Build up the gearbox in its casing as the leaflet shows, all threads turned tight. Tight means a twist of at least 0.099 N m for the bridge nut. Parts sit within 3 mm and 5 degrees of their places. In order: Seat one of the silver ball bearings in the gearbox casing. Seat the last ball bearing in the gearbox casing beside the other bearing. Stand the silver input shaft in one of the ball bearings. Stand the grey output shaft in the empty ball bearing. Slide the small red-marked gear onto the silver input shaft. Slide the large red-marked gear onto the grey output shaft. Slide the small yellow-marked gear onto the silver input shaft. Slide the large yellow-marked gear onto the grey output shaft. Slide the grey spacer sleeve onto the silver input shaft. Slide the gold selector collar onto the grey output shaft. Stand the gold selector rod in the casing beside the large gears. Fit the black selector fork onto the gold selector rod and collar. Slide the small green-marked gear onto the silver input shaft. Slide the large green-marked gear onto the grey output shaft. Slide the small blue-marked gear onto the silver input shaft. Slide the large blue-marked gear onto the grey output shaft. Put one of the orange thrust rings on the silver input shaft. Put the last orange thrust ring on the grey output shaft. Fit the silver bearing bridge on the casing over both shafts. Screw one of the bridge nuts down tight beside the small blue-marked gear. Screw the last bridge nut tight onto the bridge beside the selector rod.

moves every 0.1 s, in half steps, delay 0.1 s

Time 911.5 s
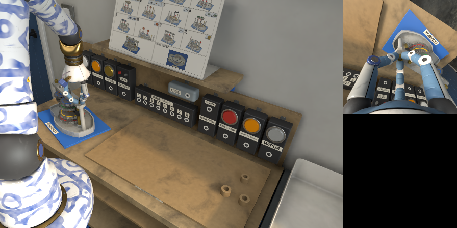C533 R423628469500600500437500577008t500489646i511506646m490507646e418522401

R502498501500602500500
R502498501500602500500
R502498501500604500500e471506501
R501498503500604500500
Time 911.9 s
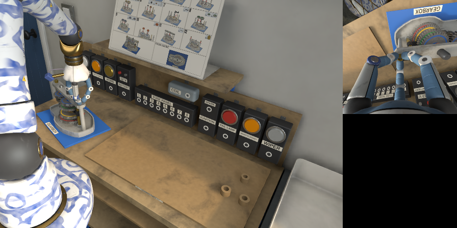C533 R423628469500600500509500600008t500488646i511506646m490506646e413522401

R502498501500604500500
R504498502500602500500
R504498502500602500500
R504498502501602498500
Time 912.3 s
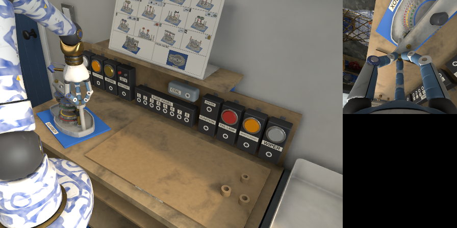C533 R423628469500600499570500572008t500488646i511505646m490506646e409523401

R504498502501604498500
R502498501500604500500e469510502
R502498501500604500500i488495493m512494493
R504498502500604500500
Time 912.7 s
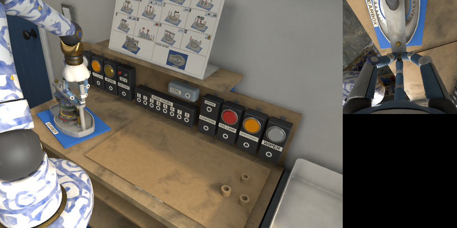C533 R423628469500600499600500502008t500488646i510505645m489505646e403525402

R504498500500604500500
R504498500500604500500
R503498499501602498500t500511494i489494494
R503498499501596498500e464518503
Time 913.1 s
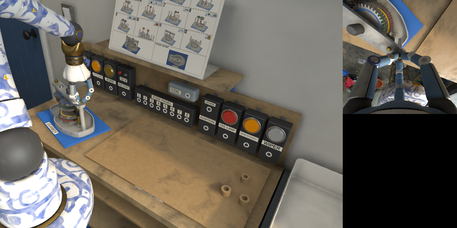C533 R423628469499600500572500431008t500488646i510506645m488505646e397528402

R502498501500560500500
hold
R504498500500504500500
hold
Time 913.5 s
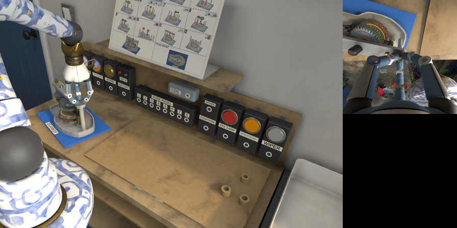C533 R423628469499600500542500409008t500489646i510506646m488506646e393530403

R503498499t500510495i489493493m514494492
Rt500507496i492494495m511495494
Rt500503499i497498499m504498499
R503498499500496500500t500499500i500501500m499500500
R503498499500486500500t500499500i501501500m499501500
R503500499500472500500t500498499i502501499m499501499
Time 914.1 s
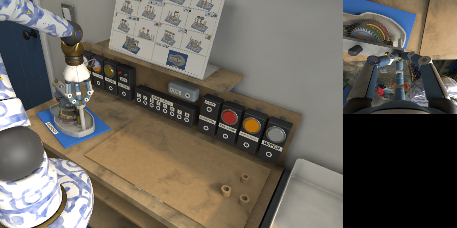C533 R423628469499600500542500409010t500487646i510507646m487506647e393530403

R500500500500438500500t500498499m499501499
R500500500500408500500t500498499i503501500m498502499
R500500500500394500500t500498500m498501500
R500498500500392500500t500499500m499501500
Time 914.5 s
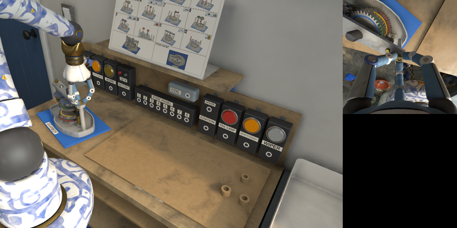C533 R423628469500600500577500436015t500485645i512508645m485507646e397528402

R500498500500392500500
R501500498500392500500i501501500e523490496
R500500500500392500500t500499501
R500500500500392500500i501501501
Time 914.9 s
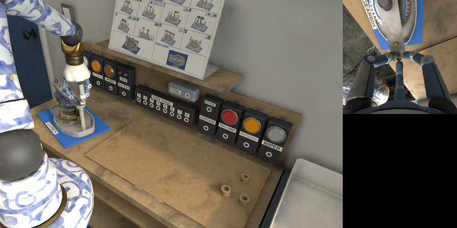C533 R423628469500600500599500513017t500484645i514508646m484508646e404525402

R501498498500392500500i501500501
R501498498500392500500
R500500500500390500500t500499500i501500500
R500500500500392500500m500501500
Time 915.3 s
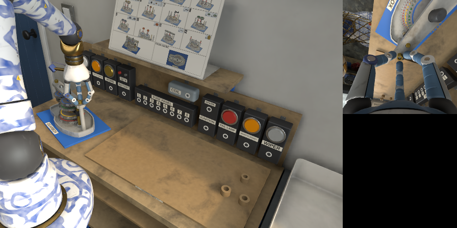C533 R423628469501600500550500587019t500482646i515509647m484508646e411523401

R500498500500390500500
R500500500500392500500e517496500
R500500500500390500500
R500500500500392500500
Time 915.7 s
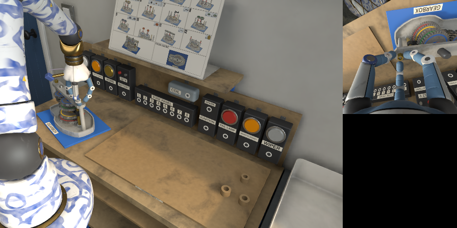C533 R423628469501600500480500598020t500482646i516509646m484509646e415522401

R502498501500392500500
R500498500500390500500
R500500500500392500500
R500500500500392500500
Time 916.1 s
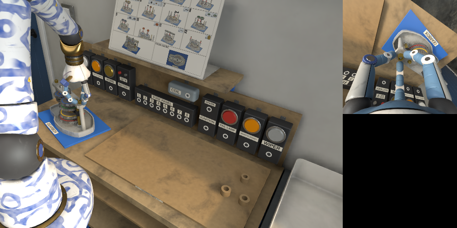C533 R423628469500600500410500543020t500482646i516509647m484509646e421521401

R500500500500392500500e513500499
R501500498500392500500
R499500497500392500500
R500500500500390500500
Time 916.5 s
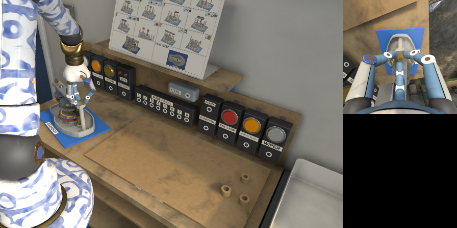C533 R423628469500600500407500464020t500482646i516509647m484509646e425521401

R500500500500390500500
R500500500502398501500
R500498500502438501500
R500498500500478500500
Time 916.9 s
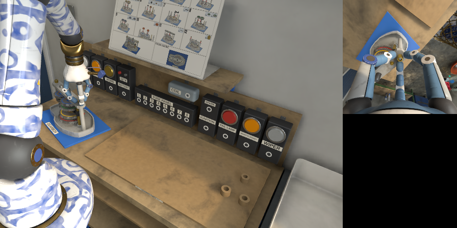C533 R423628469500600500452500412020t500482646i516509647m484509646e429522401

hold
hold
R501500498500504500500t500502500i498499500m501499500
R500500500500508500500t500505500i496498500m503498500
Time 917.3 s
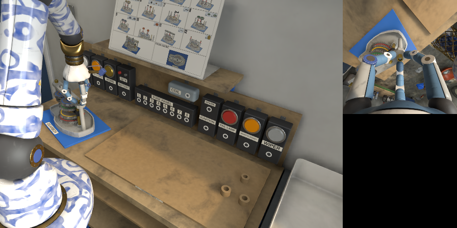C533 R423628469500600500461500408020t500482646i516509647m484509646e429522401

R500498500500512500500
R500498500500522500500t500505500i496497500m504498500
R500500500500556500500t500505500i496497500m504498500
R500500500500590500500t500505500i496497500m504498500
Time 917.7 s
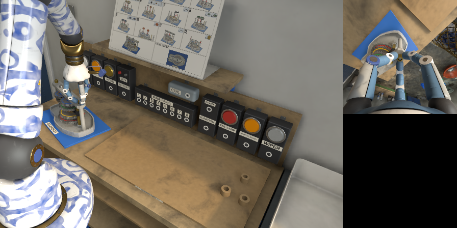C533 R423628469500600500447500415011t500487647i512507647m487508647e428522401

R500500500500606500500t500502499i496498498m503498498e473498498
R500502500500610500500t500505496i490496494m508494495
R500502500500610500500t500509494i485493491m512491492
R502500501500610500500t500510494i485493491
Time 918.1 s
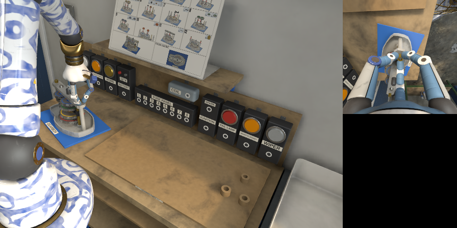C533 R423628469500600501405500468009t500488647i511506647m489508646e424521401

R502498501500608500500
R501498503500608500500
R501498503500608500500t500509496
R501498503500610500500i486494492
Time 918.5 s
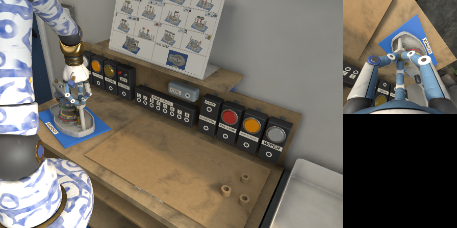C533 R423628469500600501412500547008t500489646i511505647m489507646e420521401

R501498503500610500500e473504502
R502498501500610500500
R501498503500610500500
R504500502500610500500
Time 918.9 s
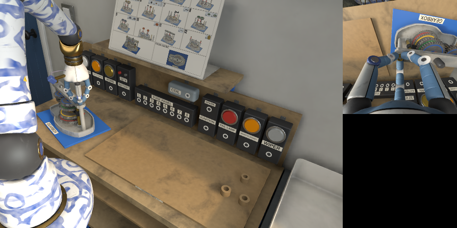C533 R423628469501600500486500599008t500489646i511505646m489506646e414522401

R504500502500608500500
R504498502500608500500e471506501
R504498502500608500500
R504500502500610500500i485495492m510493494
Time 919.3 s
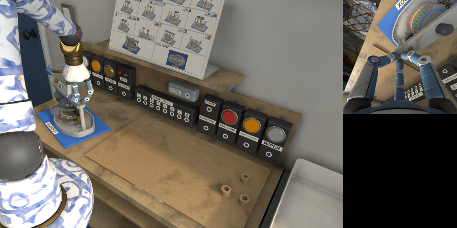C533 R423628469500600499562501578008t500488647i511505646m489506646e408524402

R504500502501610498500
R504498502501608498500
R504498500500610500500
R504500500500608500500e467512502
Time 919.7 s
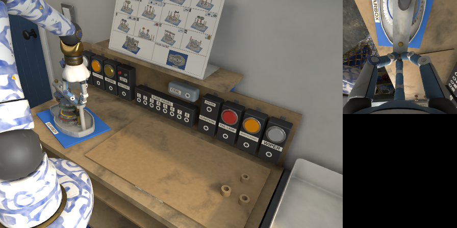C533 R423628469500600499598500518008t500488647i510505646m488505646e404525402

R503500499500610500500
R503498499500610500500t500511494i488495493m512495493
R503500499500608500500
R503500499501600498500
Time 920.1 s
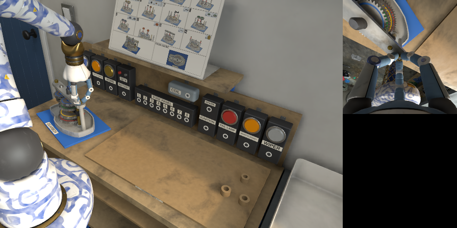C533 R423628469499600500580500440008t500488647i509505646m488505646e398528402

R503498499500564500500
hold
hold
hold
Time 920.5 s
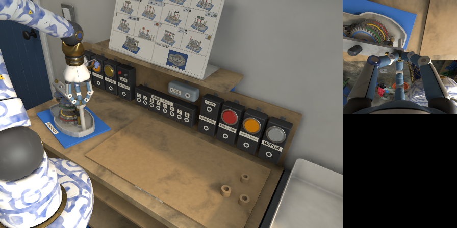C533 R423629469499600500542500409008t500489646i509506646m488506646e394530403

Rt500505498i494496497m507497497
R502498501499496497500t500499500i499500500m500500501
R502498501499488497500i501501500m499500500e496502500
R503500499500472500500t500499499i501501499m499501499
R501500498500440500500t500498500i502501500m499501499
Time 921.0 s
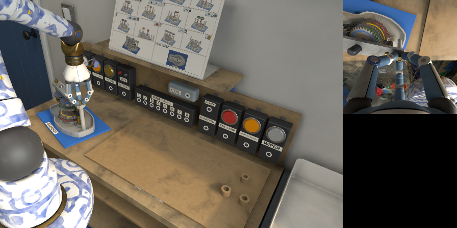C533 R423628470500600500548500412011t500487647i510507647m486506647e394530403

R500500500500410500500t500497500i503501500m498502500
R500500500500396500500t500497500i503501500m498502500
R500500500500394500500i502501500e529488497
R501498498500394500500i502501500m501500500
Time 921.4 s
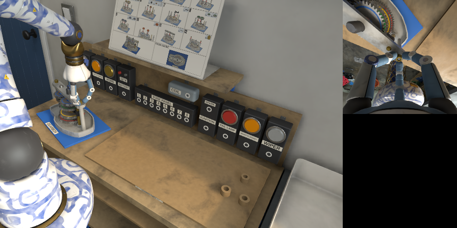C533 R423629470500600500587500451017t500484646i513508646m484508646e399527402

R500498500500394500500m501500500
R500500500500394500500i502501500
R500500500500394500500t500499500
R500498500500394500500m500501500
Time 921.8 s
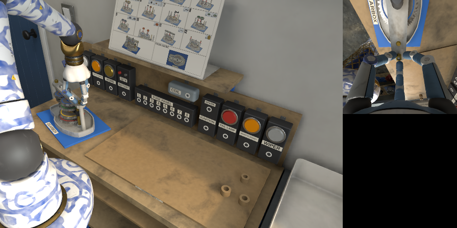C533 R423629469500600500592500539019t500483646i515509646m484508646e407524402

R500498500500394500500e520494499
R500500500500394500500
R500500500498394499500
R501500498500394500500
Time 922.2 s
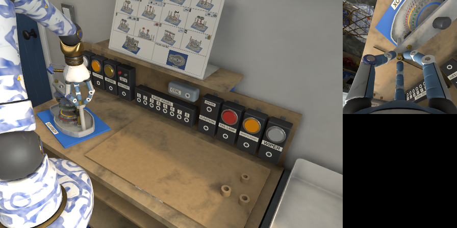C533 R423629470501600500536500593020t500482646i515509646m485509646e412523401

R500500500500394500500
R500498500500394500500
R500498500500394500500
R501500498500394500500
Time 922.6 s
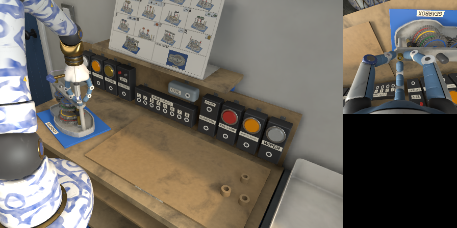C533 R423628470501600501458500591020t500482646i515509646m485509646e417522401

R500500500500394500500e514500502
R500500500500394500500
R498500499500402500500
R500498500500440500500
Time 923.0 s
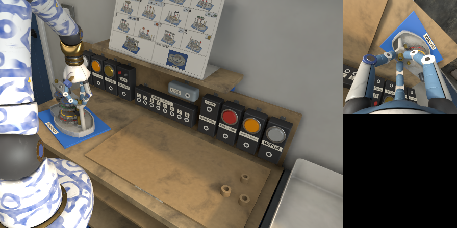C533 R423629470500600501409500542020t500482646i515509646m485509646e420522401

R500498500500478500500
hold
hold
Rt500502500i498499500m502499500
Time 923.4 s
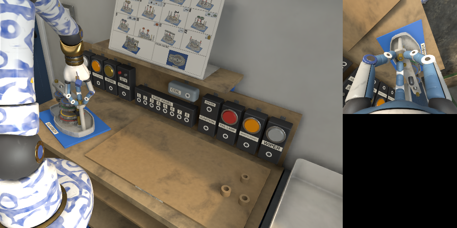C533 R423628469500600501401500515020t500482646i515509646m485509646e422521401

Rt500504500i497498500m504497500
Rt500504500i497498500
Rt500504500i496498500m504497500
Rt500504500i496498500m504498500
Rt500504500i501500500m501500500
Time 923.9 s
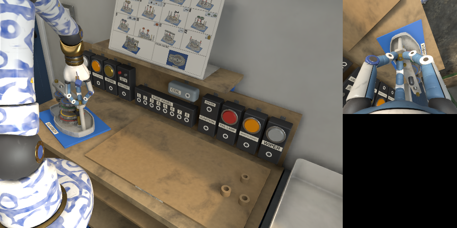C533 R423628469500600501401500516012t500486646i513508647m488507647e422521401

Rt500501500i499499499m502499499
Rt500507496i489493494m511494493
Rt500514492i479488487m520488487
hold
R500500500500502500500
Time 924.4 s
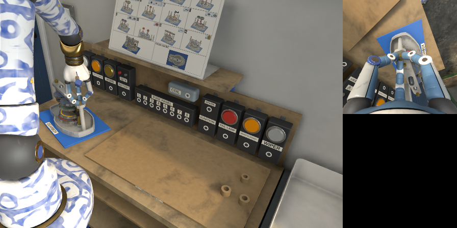C533 R423628469500600501401500516007t500489646i511506646m490506646e422521401

R500500500500514500500i481490488
R501500498500530500500m518490488
R503500499500556500500
R502498501500580500500
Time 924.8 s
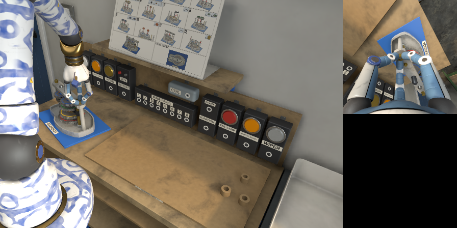C533 R423629469500600501408500538007t500489646i511506646m490506646e421521401

R500498500500592500500t500514492i480489487m520489487
R500500500500592500500t500516491i477488485m522488485
R502500501500592500500t500518489i475487483m524486483
R502498501500592500500t500519488i474486481m525486481e475504503
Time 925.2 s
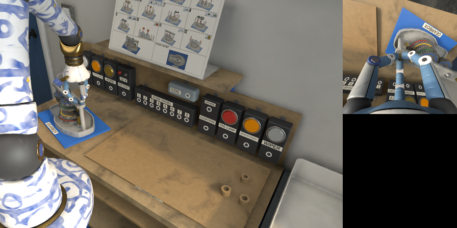C533 R423629469500600500446500584007t500489646i511506646m491505646e418522401

R502498501500590500500m524486482
R501500503500588500500
R501498503500570500500
R501498503500548500500
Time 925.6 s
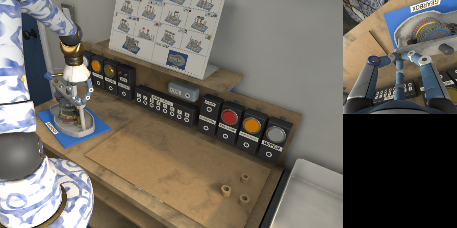C533 R423629469501600500513500599007t500489646i511505646m491505646e413523401

R502498501500538500500
R502498501500536500500
R501498503502538501500
R501498503502538501500i473488482
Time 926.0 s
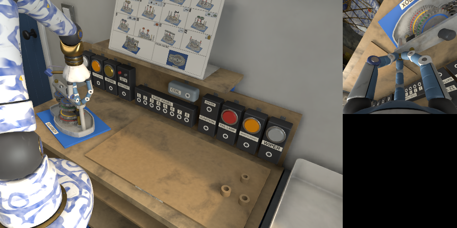C533 R423629469500600499538501593007t500489646i511505646m491505646e411523401

R502498501500536500500
R501498503500536500500
R501498503500536500500
R501498503500536500500
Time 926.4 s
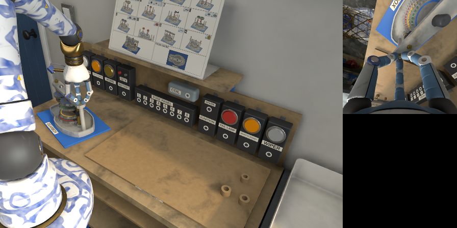C533 R423629469500600500562500578007t500489646i511505646m491505646e410523401

R501498503501536498500
R504498502501538498500
R503498503500536500500e485504500
R503498503500536500500
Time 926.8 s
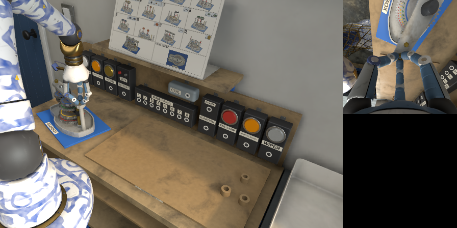C533 R423629469500600499583500556007t500488646i512504646m491505646e407524402

R501498503502538501500
R503498503502536501500i473491482m523485483
R503498503500526500500
R503498503500516500500
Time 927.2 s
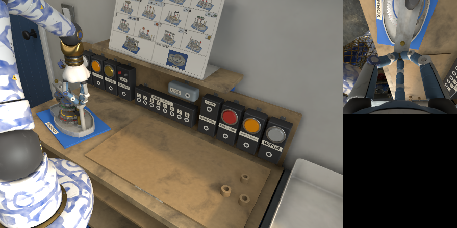C533 R423629469500600499594500533007t500489646i512504646m492506646e405524402

R502500501500498500500i472492481m521483483
hold
hold
hold
